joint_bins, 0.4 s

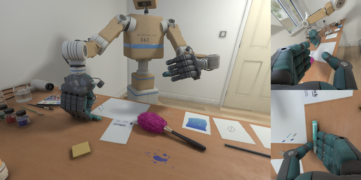R joints 44 45 40 36 -92 24, 586 -595 28, -1 -1 -100, 71 -71 0, 13, tips 0 -23 181, 43 15 184, 14 15 184, -14 15 184, -43 15 184. L joints 53 -1 44 85 -82 -25, 621 -161 184, -11 -98 -18, -86 18 -47, 40, tips 0 35 180, 43 -31 183, 14 -31 183, -14 -31 183, -43 -31 183. Torso joints 455. Camera 1158 -595 332, -86 38 -35, 40 92 2

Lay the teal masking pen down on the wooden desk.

126 131 139 130 121 133 75 128 114 128 128 143 128 128 143 128 128 143 128 128 143 128 128 128 128 128 128 128 66 128 128 128 128 128 128 128 128 128 128 128 128 128 128 128 128
